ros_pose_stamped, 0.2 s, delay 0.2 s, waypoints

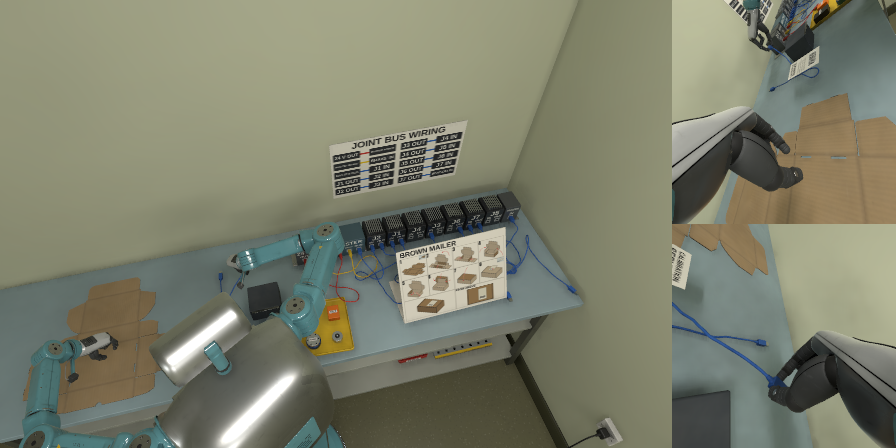R 479 -297 135, 4 -21 -98, 98 20 0, 3, tips 15 34 123, 16 60 125, 6 45 63. L 568 222 138, 11 1 -99, -10 99 0, 14, tips 15 -26 125, 15 -67 126, 7 -43 74. Base. Camera -438 47 1492, 46 -43 -78, -72 -69 -5
right_pose: {position: {x: 0.4791, y: -0.2972, z: 0.1354}, orientation: {x: 0.629, y: 0.770, z: -0.070, w: 0.085}}
right_gripper: {position: 0.0028}
right_thumb: {thumb_x: 0.0155, thumb_y: 0.0343, thumb_z: 0.1235}
right_index: {index_x: 0.0156, index_y: 0.0597, index_z: 0.1250}
right_middle: {middle_x: 0.0063, middle_y: 0.0445, middle_z: 0.0629}
left_pose: {position: {x: 0.5680, y: 0.2217, z: 0.1376}, orientation: {x: -0.050, y: 0.997, z: 0.001, w: 0.057}}
left_gripper: {position: 0.0138}
left_thumb: {thumb_x: 0.0155, thumb_y: -0.0262, thumb_z: 0.1248}
left_index: {index_x: 0.0154, index_y: -0.0669, index_z: 0.1255}
left_middle: {middle_x: 0.0067, middle_y: -0.0430, middle_z: 0.0736}
base: {forward: 0.0000, left: 0.0000, turn_left: 0.000}

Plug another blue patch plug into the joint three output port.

right_pose: {position: {x: 0.4757, y: -0.3197, z: 0.1414}, orientation: {x: 0.636, y: 0.764, z: -0.071, w: 0.084}}
right_gripper: {position: 0.0000}
right_thumb: {thumb_x: 0.0173, thumb_y: 0.0496, thumb_z: 0.1181}
right_index: {index_x: 0.0187, index_y: 0.0449, index_z: 0.1187}
right_middle: {middle_x: 0.0062, middle_y: 0.0441, middle_z: 0.0637}
left_pose: {position: {x: 0.5872, y: 0.2566, z: 0.1236}, orientation: {x: -0.033, y: 0.996, z: 0.003, w: 0.084}}
left_gripper: {position: 0.0140}
left_thumb: {thumb_x: 0.0156, thumb_y: -0.0261, thumb_z: 0.1249}
left_index: {index_x: 0.0158, index_y: -0.0658, index_z: 0.1255}
left_middle: {middle_x: 0.0066, middle_y: -0.0433, middle_z: 0.0734}
base: {forward: -0.0002, left: -0.0003, turn_left: 0.000}
